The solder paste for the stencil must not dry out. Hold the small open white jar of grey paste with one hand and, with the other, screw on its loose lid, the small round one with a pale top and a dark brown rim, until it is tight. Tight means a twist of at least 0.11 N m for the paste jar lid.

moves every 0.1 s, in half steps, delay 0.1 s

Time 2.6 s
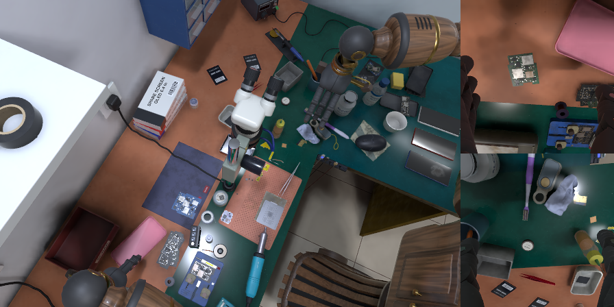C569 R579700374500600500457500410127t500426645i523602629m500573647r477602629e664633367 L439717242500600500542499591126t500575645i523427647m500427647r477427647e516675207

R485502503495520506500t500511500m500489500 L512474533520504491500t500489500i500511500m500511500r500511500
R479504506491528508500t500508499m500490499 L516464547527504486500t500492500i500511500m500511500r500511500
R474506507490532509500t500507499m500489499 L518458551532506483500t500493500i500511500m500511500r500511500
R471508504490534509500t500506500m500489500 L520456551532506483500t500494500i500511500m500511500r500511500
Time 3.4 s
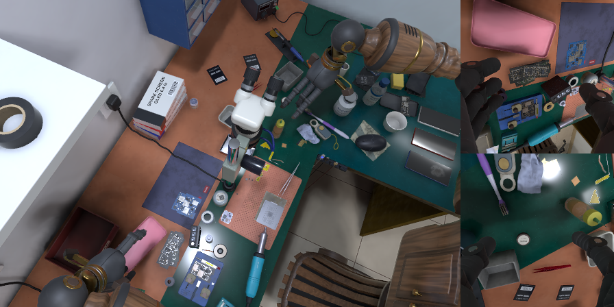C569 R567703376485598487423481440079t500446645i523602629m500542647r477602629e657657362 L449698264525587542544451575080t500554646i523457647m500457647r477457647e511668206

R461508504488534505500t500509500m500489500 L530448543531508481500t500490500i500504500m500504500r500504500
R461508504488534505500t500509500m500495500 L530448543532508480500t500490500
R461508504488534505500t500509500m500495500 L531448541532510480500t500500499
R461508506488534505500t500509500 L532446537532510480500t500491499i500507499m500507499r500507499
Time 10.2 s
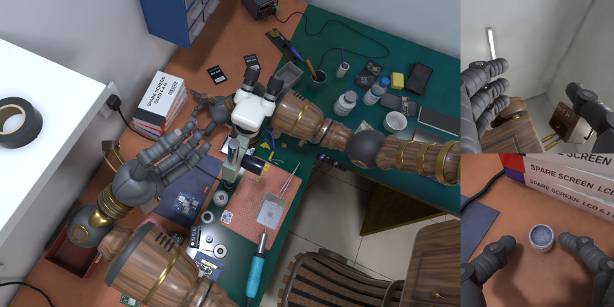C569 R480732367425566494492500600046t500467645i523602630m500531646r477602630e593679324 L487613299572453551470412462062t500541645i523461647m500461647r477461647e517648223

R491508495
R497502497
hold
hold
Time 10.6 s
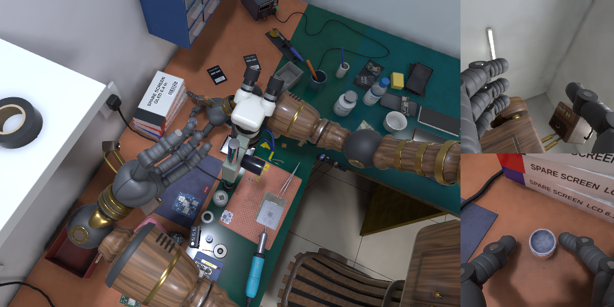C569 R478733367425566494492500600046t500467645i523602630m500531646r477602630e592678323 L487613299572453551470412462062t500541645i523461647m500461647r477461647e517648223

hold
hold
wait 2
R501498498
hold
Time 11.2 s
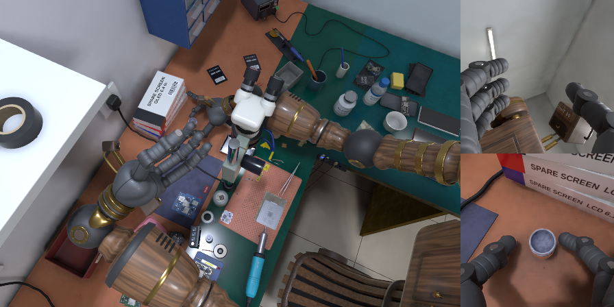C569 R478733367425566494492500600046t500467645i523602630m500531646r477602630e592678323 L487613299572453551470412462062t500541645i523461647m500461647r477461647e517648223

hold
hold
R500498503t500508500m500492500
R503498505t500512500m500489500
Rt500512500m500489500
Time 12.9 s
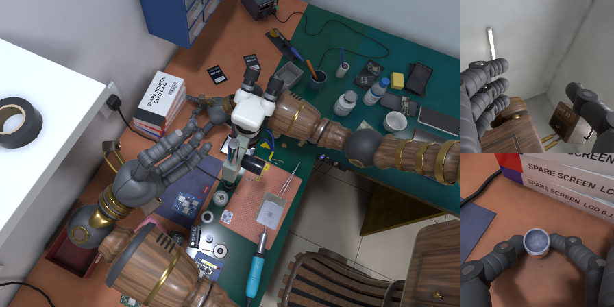C569 R479733368425566494492500600022t500479644i523587641m500519646r477591638e592678324 L487613299572453551470412462062t500541645i523461647m500461647r477461647e517648223

R506488499 L498500499
R513474500 L498502499
R522450502497496503500 L500502497
R526430503494494508500 L500502497
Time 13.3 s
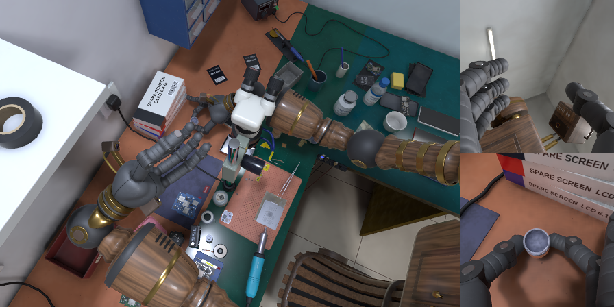C569 R481727368425566493491500600022t500479644i523583644m500519646r477589640e596680325 L487613299572453551470412462062t500541645i523461647m500461647r477461647e517648223

R519410503490488515500 L500502497498498499500
R510402500488482521500 L497504497
R500396500488478521500 L497508497
R493394499486476520500 L497506497
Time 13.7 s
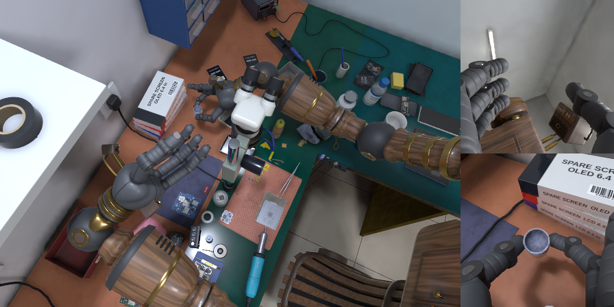C569 R484707368419554479479506598022t500479644i523583644m500519646r477589640e602678331 L486614298571453552470412463062t500541645i523461647m500461647r477461647e517649222

R486394501487476518500 L498508499500498497500
R483396502489478517500 L500508500
R482396500489480517500 L502510501500498497500
R482396500489480517500 L503510503500498497500
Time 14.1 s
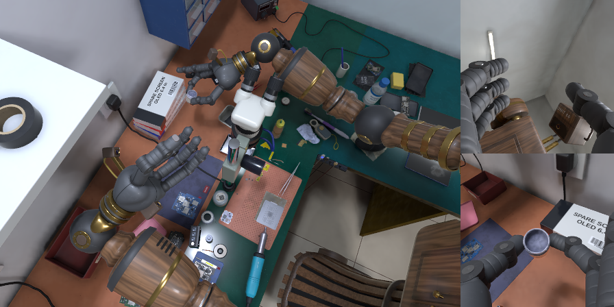C569 R480683367417541461462511592022t500479644i523583644m500519646r477589640e596669339 L486616299570452553469413462062t500541645i523461647m500461647r477461647e517651222

R483398499492482516500 L505510504500498497500
R487396494492484516500 L505508507500498497500
R495396488490486518500 L505508507500498497500
R504398480492488519500 L505508504500498497500
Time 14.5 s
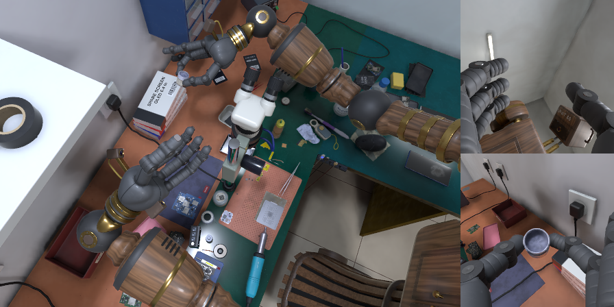C569 R477663366419529450451511586022t500479644i523583644m500519646r477589640e591663342 L486618300568451554468413462062t500541645i523461647m500461647r477461647e519652222

R514404467493490521500 L505506504500498497500
R521410455494492523500 L505506504
R529420443492492522500 L505504504500498497500
R535430433492490522500 L505504504
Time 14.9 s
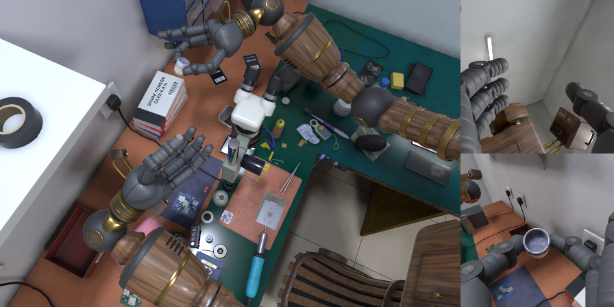C569 R482641357419512442443506582022t500479644i523583644m500519646r477589640e594663344 L487620301566450555466414462062t500541645i523461647m500461647r477461647e521655222

R538440423492490522500 L505504504
R541448417492490519500 L503504503
R542452415492490519500 L503504503
R542454415491492521500 L502502501500498497500
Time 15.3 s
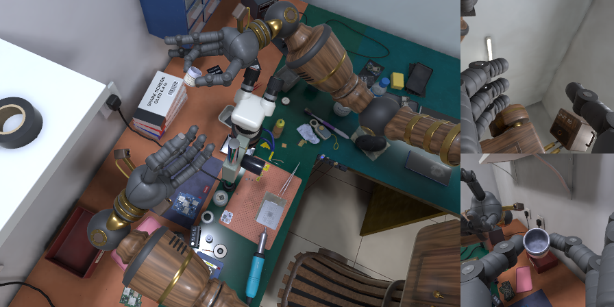C569 R489630341422499437437502578022t500479644i523583644m500519646r477589640e600669341 L488621302566449556466414462062t500541645i523461647m500461647r477461647e521655222

R541454417489492522500
R539452415489492522500 L501498498500500500500
R538448417488494524500
R531452422488494524500
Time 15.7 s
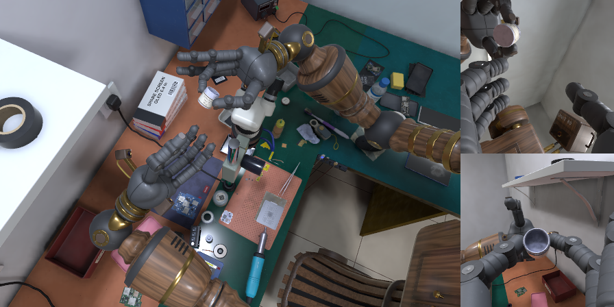C569 R498619323427481434433497575022t500479644i523583644m500519646r477589640e606676336 L488621302565449556465414462062t500541645i523461647m500461647r477461647e522656222

R508476437490496518500
R489498454495498509500 L500500500
R486506476
hold
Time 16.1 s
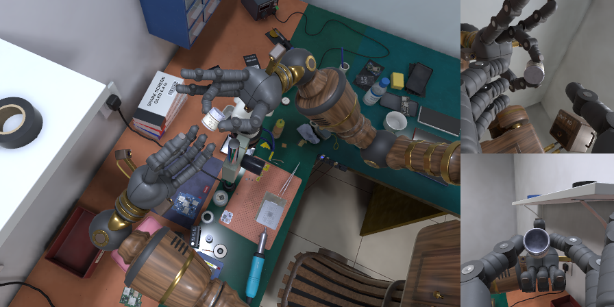C569 R499615310431470434432494573022t500479644i523583644m500519646r477589640e604683324 L488621302565449556465414462062t500541645i523461647m500461647r477461647e522656222

hold
hold
hold
hold
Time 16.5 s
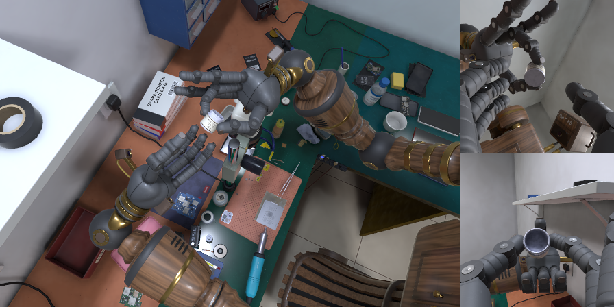C569 R499615310431470434432494573022t500479644i523583644m500519646r477589640e604683324 L488621302565449556465414462062t500541645i523461647m500461647r477461647e522656222

hold
R500500500499500502500 L501498498
hold
hold
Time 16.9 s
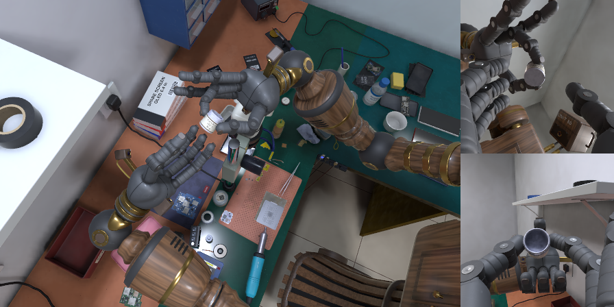C569 R498615310431470434432494573022t500479644i523583644m500519646r477589640e604683324 L488621302565449556465414462062t500541645i523461647m500461647r477461647e522656222

R501498498
hold
L506496502t500492500i500508500m500508500r500508500
L515492507t500488500i500512500m500512500r500512500
L524486515498498499500t500488500i500512500m500512500r500512500
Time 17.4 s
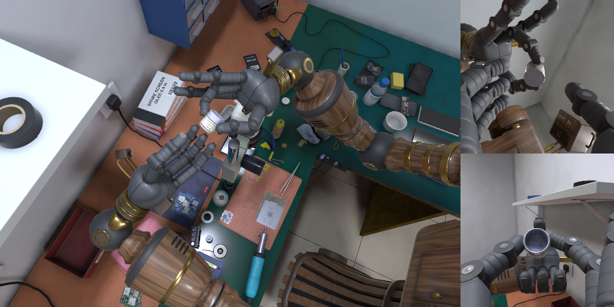C569 R498615310431469434432494573022t500479644i523583644m500519646r477589640e604683324 L489621302565449556465414462056t500538645i523464647m500464647r477464647e522656222

L529482519498496499500t500488500i500513500m500513500r500513500
L526484516t500488500i500513500m500513500r500513500
L517488511t500488500i500506500m500506500r500506500
L508494506t500495500i500506500m500501500r500506500
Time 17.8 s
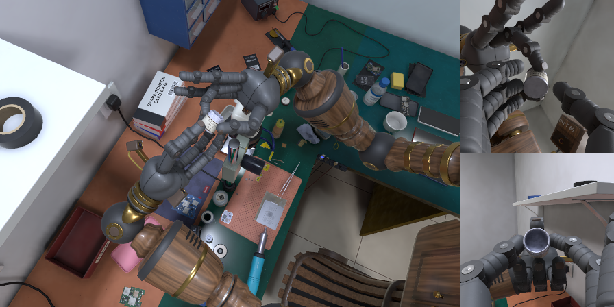C569 R499615310431469434432494573022t500479644i523583644m500519646r477589640e604683324 L494618306564449557466414462027t500523645i523480647m500479647r477480647e527660225

Lt500495500
Lt500496498i500504498m500507498r500504498
Lt500490496i500506498m500511497r500506498
Lt500485494i500508497m500514496r500508497
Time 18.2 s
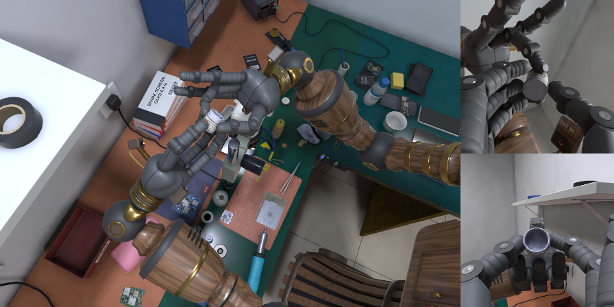C569 R499615310431469434432494573022t500479644i523583644m500519646r477589640e604683324 L494617306564449557465414462024t500519644i523484646m500478647r477484646e527660225

hold
Li500505498m500515496r500505498
Lt500487495i500503499m500517495r500504499
hold
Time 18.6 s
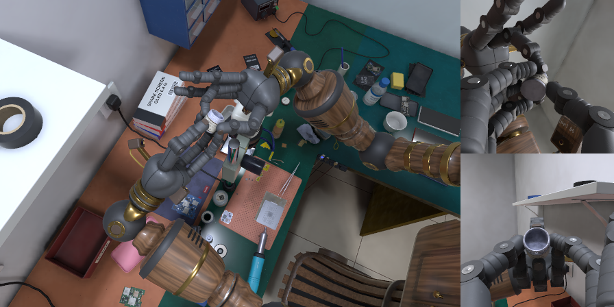C569 R499615310431470434432494573022t500479644i523583644m500519646r477589640e604683324 L494617306564449557465414462022t500517644i523491644m500477648r477489644e527660225

hold
Lt500489496r500502499
Lt500490497i500499501m500517495r500501500
Lt500491497m500516495
Lr500500501
Lt500492497i500499500m500513496
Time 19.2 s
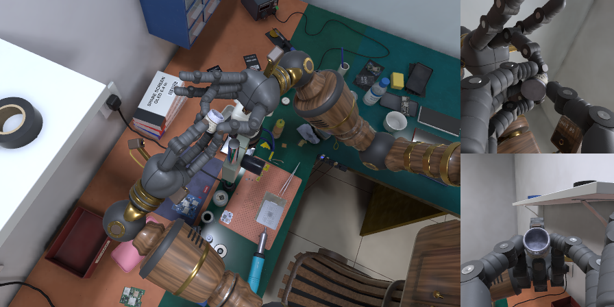C569 R499615310431469434432494573022t500479644i523583644m500519646r477589640e604683324 L494617306564449557466414462022t500517644i523491644m500477648r477490645e527660225

Lt500493498m500512497
Lt500494498i500498501r500499500
Rt500504499i500503498m500494498 Lt500489496i500501500m500517495r500502499
Rt500499500i500501500m500499500 Lt500481492i500506498m500522493r500507497
Rt500498500m500501500 Lt500480491m500522492r500507497
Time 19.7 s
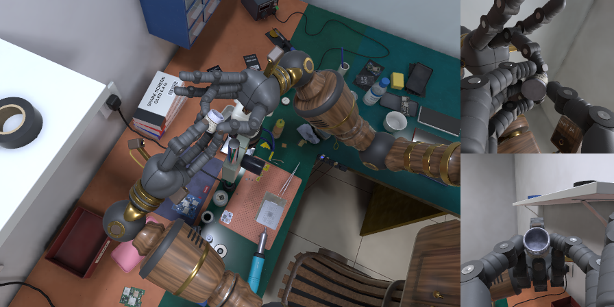C569 R499615310431470434432494573023t500479644i523582644m500519646r477589640e604683324 L494617306564449557466414462022t500518644i523490645m500477648r477490645e527660225

Rt500497500m500503500 Lt500480491i500506498m500523492r500507497
Rt500496500m500504500 Lm500525491
Rt500491500i500506497m500509500r500504497
Rt500486500i500511493m500512500r500506496 Lm500527490r500503499
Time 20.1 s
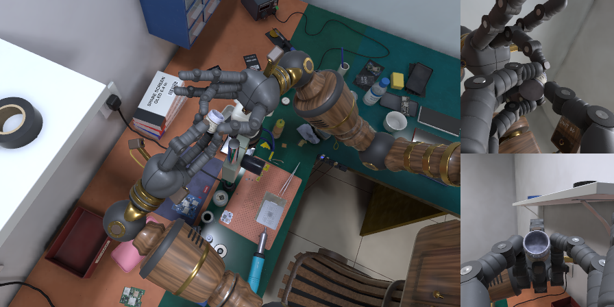C569 R499615310431469434432494573030t500476644i523584643m500523646r477589640e603683324 L494617306564449557466414462021t500515643i523496642m500476648r477494643e527660225

Rt500485500i500512492m500511500r500505496
Rt500486500i500507495r500510492
Rt500489500i500509492m500503500r500509492 Lm500528489r500501500
Rt500498500i500508493 Lt500483493i500501500m500527490r500502499
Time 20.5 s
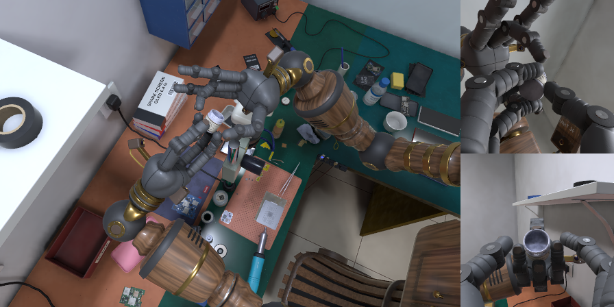C569 R499615310431469434432494573055t500461644i523595636m500533646r477598633e604683324 L494617306564449557466414462021t500515643i523497642m500476648r477496643e527660225

Rt500503500r500504496
R502500501t500506500i500505496
R506502505r500502499
R514504511
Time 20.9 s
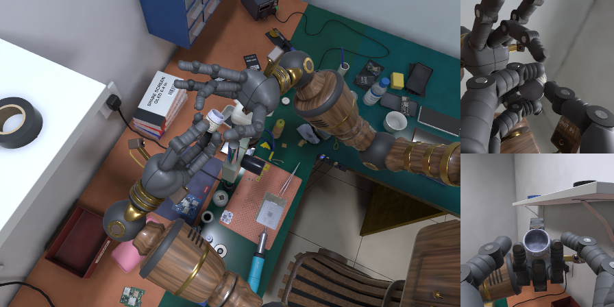C569 R499615311431470434432494573052t500464644i523603629m500533646r477602629e604683324 L494617306564449557465414462021t500515644i523498642m500476648r477497642e527660225

R523508519
R528512526
R530512527
R523508522
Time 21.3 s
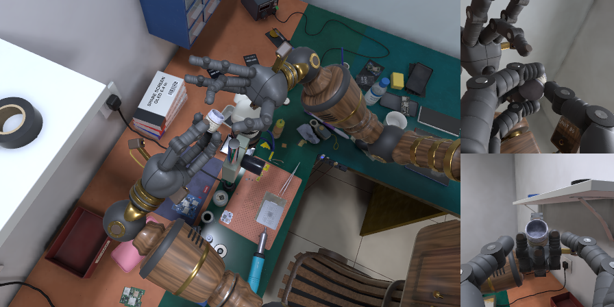C569 R504618316431470434432494573051t500465644i523603629m500533646r477603629e613682331 L494617306564449557466414462021t500515644i523498642m500476648r477497642e527660225

hold
hold
hold
hold
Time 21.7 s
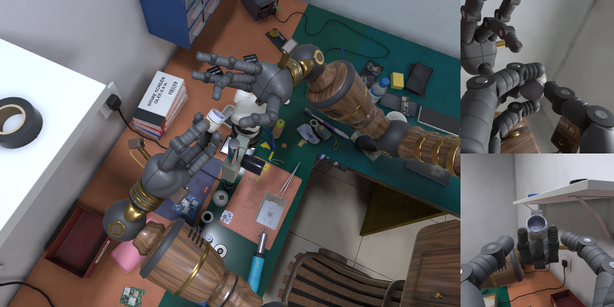C569 R506618317431469434432494573051t500465644i523603629m500533646r477603629e615682332 L494617306564449557466414462021t500515644i523498642m500476648r477497642e527660225

hold
L503498503t500484493m500528489
hold
hold
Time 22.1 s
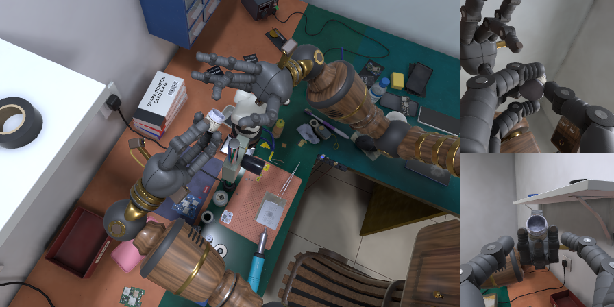C569 R506618317431469434432494573051t500465644i523603629m500533646r477603629e615682332 L494617306564449557466414462021t500515644i523498642m500476648r477497642e528660225

hold
Rt500498501m500502501
Rt500488504m500512503
Rt500477504m500526503
Rt500467501m500535500
Rt500470498m500530497
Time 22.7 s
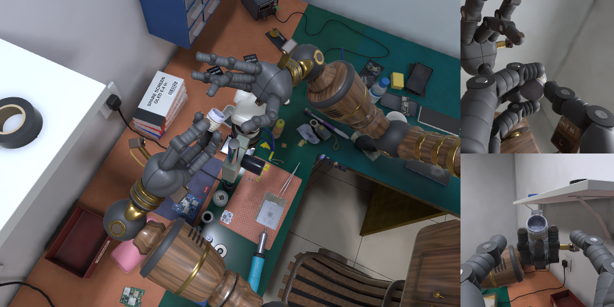C569 R506618317431469434432494573092t500447649i523603629m500556650r477603629e615682332 L495617307564449557466414462021t500515644i523498642m500476648r477497642e528660225

Rm500518497
Rt500487497
hold
hold
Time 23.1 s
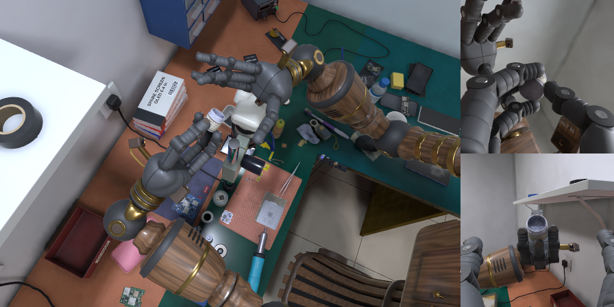C569 R506618317431469434432494573127t500427646i523603629m500574647r477603629e615682332 L494617306564449557466414462021t500515644i523498642m500476648r477497642e528660225

R509510510507498498500t500507499m500492500 Lt500485494
R516520524515496494500t500512500m500488500
R525530539523494491500
R535536552529490490500t500509499m500490499
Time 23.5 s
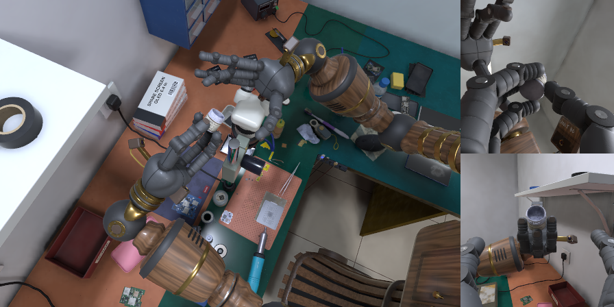C569 R509623322432479430430490571111t500435646i523603629m500563647r477603629e619678339 L494617306564449557466414462021t500515644i523498642m500476648r477497642e528660225

R543538561533490488500t500507499m500489499 L501498498495502496500
R546536564533490488500t500506500m500489500 L501498498491506492500
R549534566533490488500t500506500m500488500 L501500498486512489500t500483493m500529488r500501500
R550534568535490490500t500507500m500487497 L500500500484514484500
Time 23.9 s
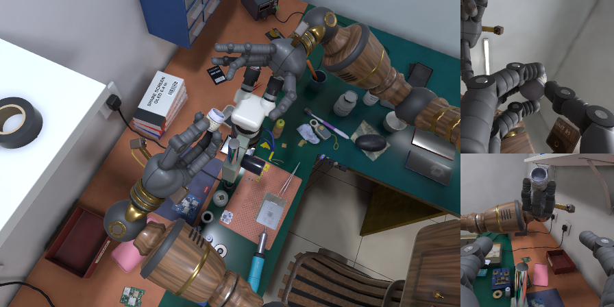C569 R519631336437503423424480561092t500442645i523603629m500551647r477603629e627666352 L495617306564449558459414469021t500515644i523498642m500476648r477497642e528660225

R549536569536490488500t500508499m500488493 L500498500481516482500
R548540568534490487500t500508499m500487487 L500498500481516482500
R546544567533492488500t500509500m500488487 L501498498481516482500
R544546565535492490500t500509497m500496493 L501500498480516483500
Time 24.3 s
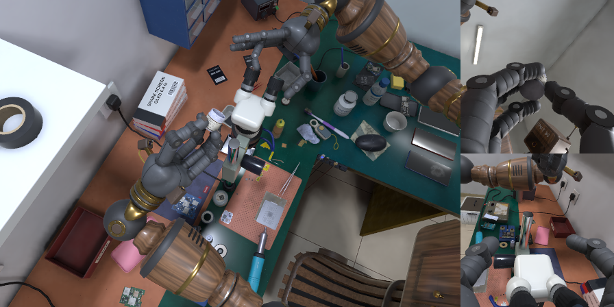C569 R529641351443528423418472550067t500450645i523603629m500534635r477603629e633657359 L494617306564448557445418487021t500515644i523498642m500476648r477498642e528660225

R543550561535490490500t500509494m500497496 L501500498480516483500
R540558559534490487500t500510490m500498498 L500498500481516482500
R536564553534490487500t500510487 L500498500481514482500
R533566551535490490500t500510493m500498499 L500498500480514483500
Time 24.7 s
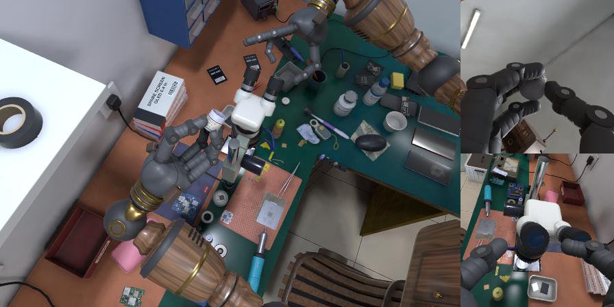C569 R539654364453552429412468536051t500462636i523603629m500530631r477603629e634653361 L494617306564449558434425506021t500515644i523498642m500476648r477498642e528660225

R531570547535488490500t500507499i500498502m500489496r500497502 L501500498480516483500
R528574544533488488500t500499500i500500499m500499500r500499500 L501500498481516482500
R524576540533488488500t500500496m500501500r500500499 L500500500481516482500
R522580536535488490500t500500496i500501499r500502498 L500498500481516482500
